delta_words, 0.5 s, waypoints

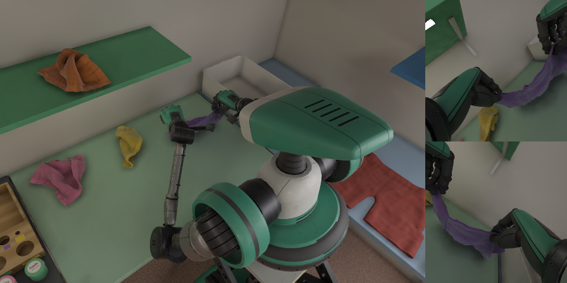R 87 838 979, -34 87 36, -59 -49 64, 0, tips 16 38 125, 21 52 126, 4 52 126, -13 47 121, -27 49 110. L -68 837 887, -12 87 48, 26 50 -83, 0, tips 13 -38 125, 20 -52 126, 3 -49 127, -13 -47 121, -28 -49 109. Base. Camera 1015, 6 72 69, 100 -9 0

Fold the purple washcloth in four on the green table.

R right 16 up 52 near 34 tipnear 4 ccw 5 tipright 5t501522492i499487495m501493497r500500500l500501500 L right 22 up 51 near 48 tipnear 6 ccw 6 tipright 2t503477491i500511496m501507496l500499500 B500500500
